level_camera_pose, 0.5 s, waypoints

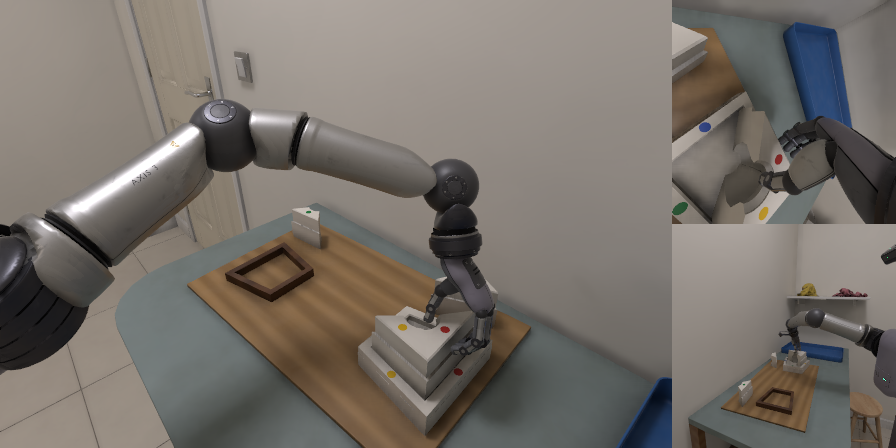R 133 415 405, -42 91 -1, 69 32 -64, 42, tips 12 12 105, 17 67 105, 3 66 105, -10 64 102. Base. Camera 531, -3 50 86, 100 5 0
R533604351458591499569532436042t500500500i500500500m500500500r500500500 B500500500

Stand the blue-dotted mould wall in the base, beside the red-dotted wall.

R538588360487599499555506417048t500498500i500503500m500504500r500505500
